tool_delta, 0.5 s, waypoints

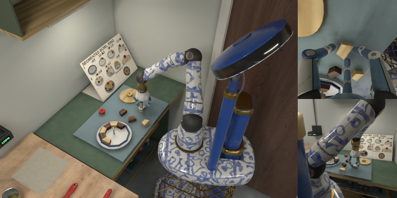R -46 1335 1270, 0 100 0, 76 0 -65, 42, tips 0 -42 146, 20 12 147, -20 11 146. Base. Camera 1380, 0 70 71, 100 1 0

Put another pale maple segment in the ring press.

R500500505500500500494t500505500i497499500m503498499 B500500500
